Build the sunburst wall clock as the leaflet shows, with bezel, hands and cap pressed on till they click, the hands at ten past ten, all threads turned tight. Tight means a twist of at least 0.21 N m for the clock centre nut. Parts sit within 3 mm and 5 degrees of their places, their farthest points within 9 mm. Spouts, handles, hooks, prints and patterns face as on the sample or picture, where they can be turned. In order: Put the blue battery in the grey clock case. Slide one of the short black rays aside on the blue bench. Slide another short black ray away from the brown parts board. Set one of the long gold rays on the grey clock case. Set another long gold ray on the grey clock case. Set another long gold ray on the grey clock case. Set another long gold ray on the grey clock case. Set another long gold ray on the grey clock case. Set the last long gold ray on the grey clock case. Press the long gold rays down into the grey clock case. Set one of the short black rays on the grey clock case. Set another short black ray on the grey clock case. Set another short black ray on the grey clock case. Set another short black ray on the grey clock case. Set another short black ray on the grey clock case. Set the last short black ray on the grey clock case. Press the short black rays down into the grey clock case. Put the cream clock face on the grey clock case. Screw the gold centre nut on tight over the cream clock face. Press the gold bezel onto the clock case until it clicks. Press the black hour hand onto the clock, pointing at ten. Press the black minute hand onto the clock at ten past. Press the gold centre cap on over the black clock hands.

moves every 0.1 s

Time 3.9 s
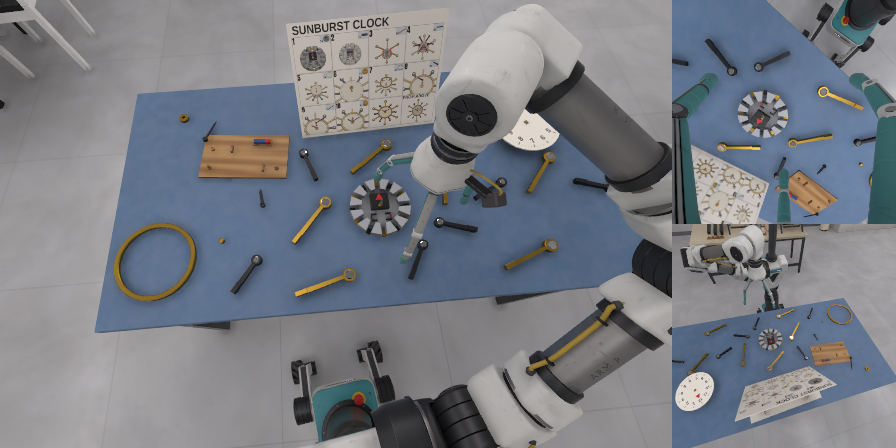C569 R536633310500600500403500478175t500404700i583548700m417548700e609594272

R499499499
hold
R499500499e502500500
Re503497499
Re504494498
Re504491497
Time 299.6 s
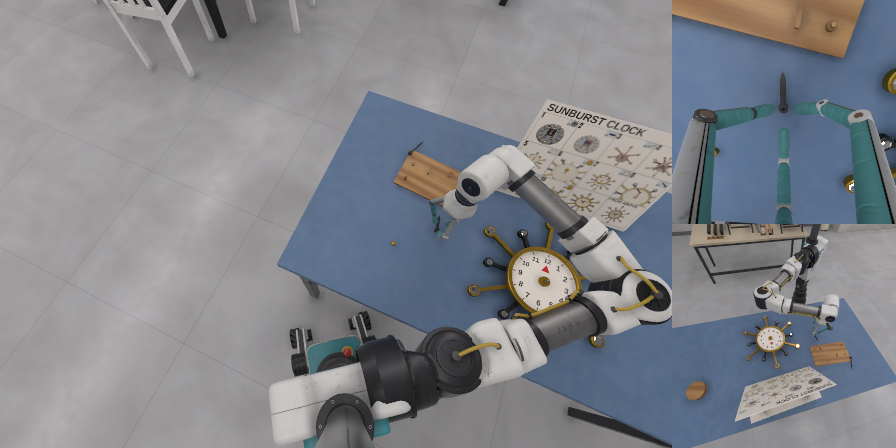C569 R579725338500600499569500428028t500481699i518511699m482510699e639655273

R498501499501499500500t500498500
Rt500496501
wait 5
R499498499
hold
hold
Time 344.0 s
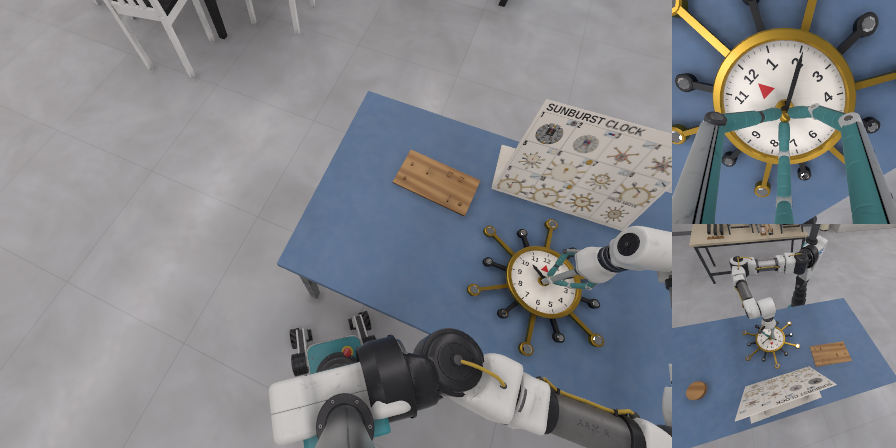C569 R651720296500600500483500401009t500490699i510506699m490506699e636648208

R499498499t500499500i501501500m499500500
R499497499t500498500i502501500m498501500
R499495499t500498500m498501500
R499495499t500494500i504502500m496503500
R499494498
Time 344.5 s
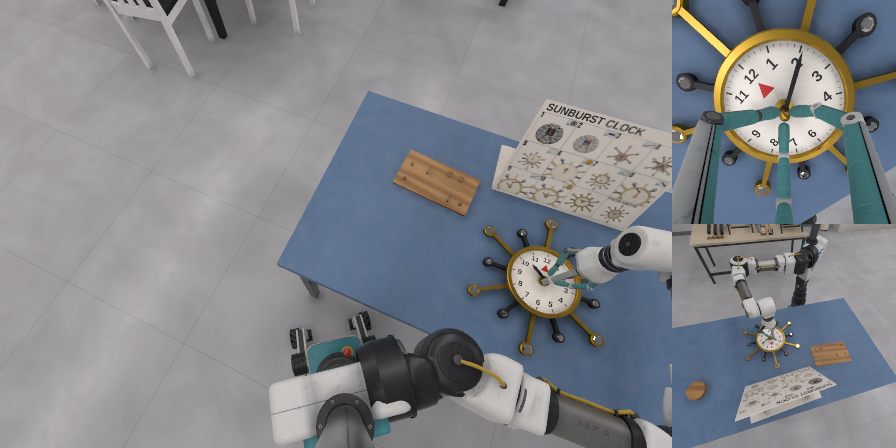C569 R651719296500600500483500401017t500486699i513508700m487508700e636648208

R499494498t500496500
R499494499
Rt500499500m499500500e501504502
R499497500
hold
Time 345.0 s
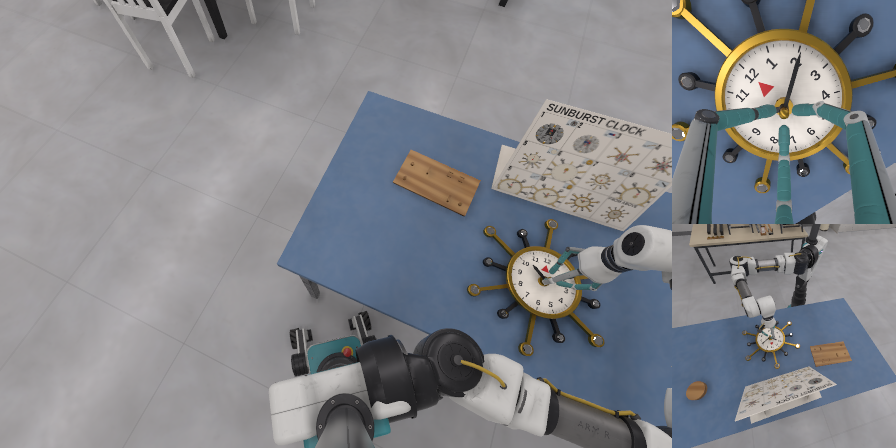C569 R651718296500600500483500401024t500482699i516509700m484509700e636648207

hold
hold
R499498499t500505500i495497500m505497500
hold
Ri495497500m505497500
R499499499t500505500i495497500m505497500
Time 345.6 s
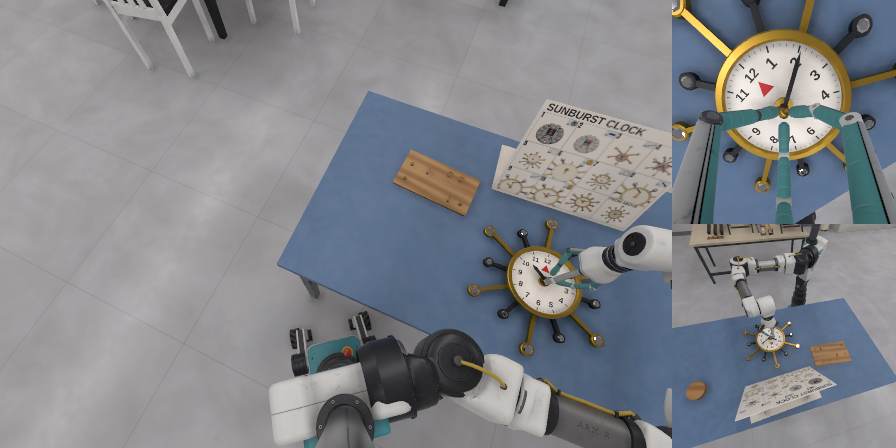C569 R651717296500600500483500401014t500486699i511507700m489507700e636648207

R499500500i495497500m505497500
R499502500t500505500i495497500m505497500
R499504500t500505500i495497500m505497500
R499505499t500505500i496497500m505497500
R499506499t500501500i499499499m501500499
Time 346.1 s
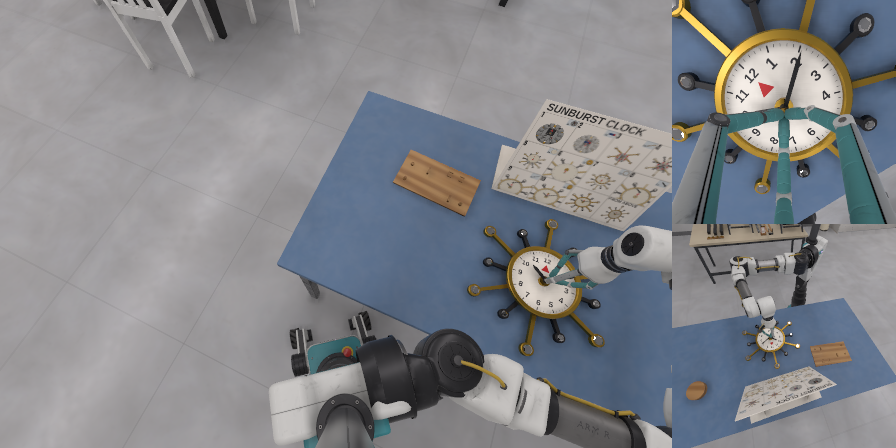C569 R651718296500600500483500401002t500493700i506504701m494504700e636648207

R499508499t500503499i493496497m507496497
R500510499t500506497i490495495m509495495
R500511499m509495497
R500512500
R500513500i490494497
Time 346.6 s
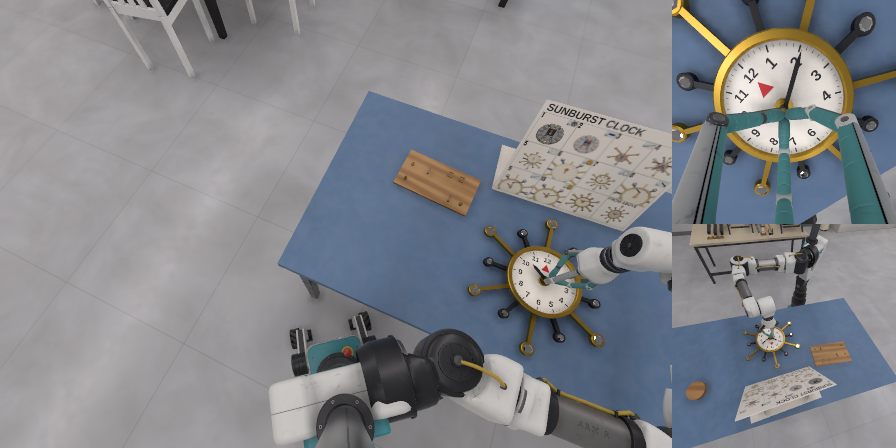C569 R652719296500600500483500401001t500493698i507504699m494504699e637648208

R500513500
hold
hold
R500506500t500504499i492496498m507496498
R500497500t500501500i497498500m502499500
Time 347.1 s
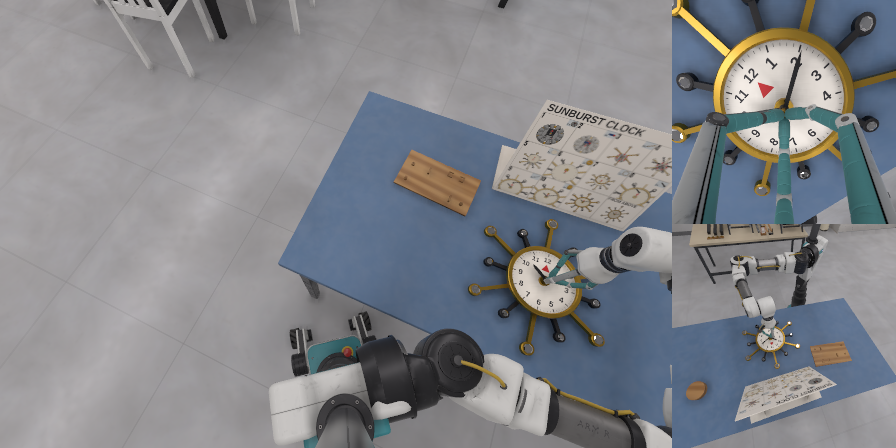C569 R652719297500600500483500401002t500493698i507504699m494504699e638648208

R500483500t500499500i501500500m499500500e501499502
R499467499i502501500m499501500e500496500
R499453498t500497500i503502500m498501500e501495503
R498447497t500491501i507505500m492505500e500488503
R498446497t500485501i511507500m487507500e499477504
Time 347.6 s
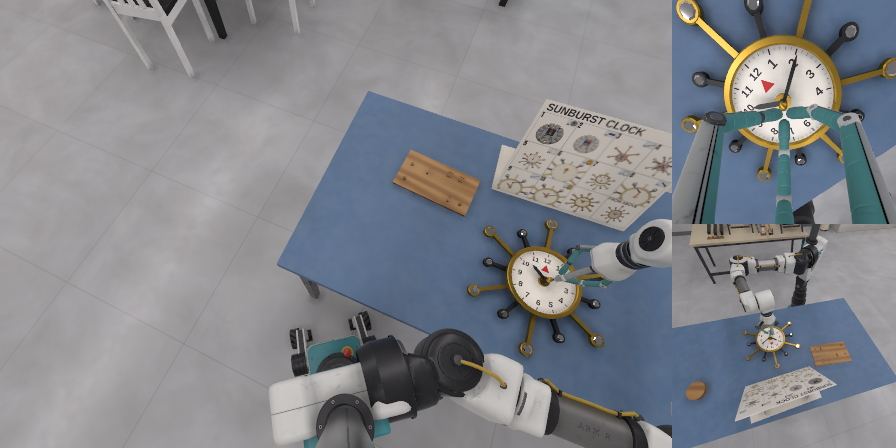C569 R651707296500600500483500401009t500489699i510506699m491506699e636646208

R498447496t500482501i515508500m484509500e497469503
R499447496t500482500i516509500m484509500e494461502
R499449496t500482500i516509500m485509500e494465503
R499458498t500483500i516509500m485509500e496474505
R499468499t500483500i515509500m485509500
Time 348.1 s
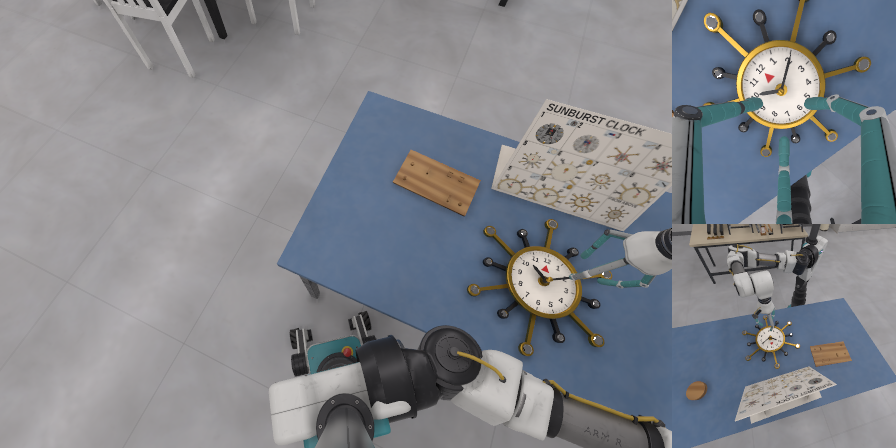C569 R651686294500600500483500401066t500460699i534520699m467520699e634632208

R499482499t500483500i515509500m485509500
Rt500489500
R499497499t500495500m494503500
hold
hold
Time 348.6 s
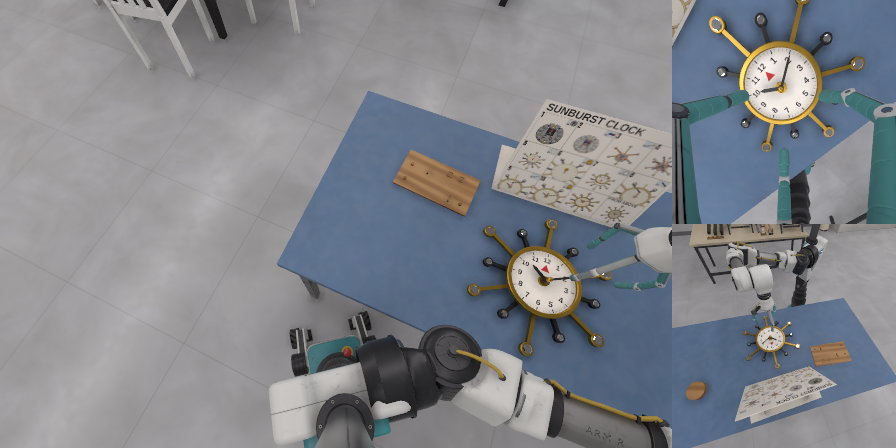C569 R651682294500600500483500401100t500444699i549528699m451528700e633630209

hold
hold
hold
hold
hold
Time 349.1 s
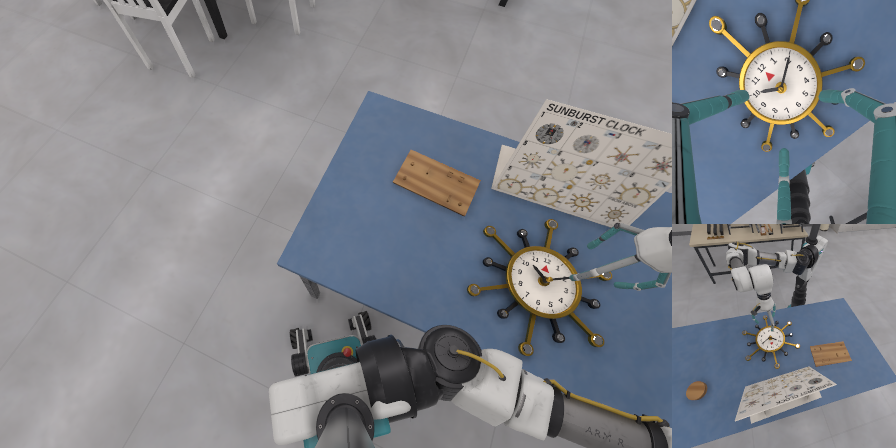C569 R651682294500600500483500401100t500444699i549528699m451528700e633630209

done
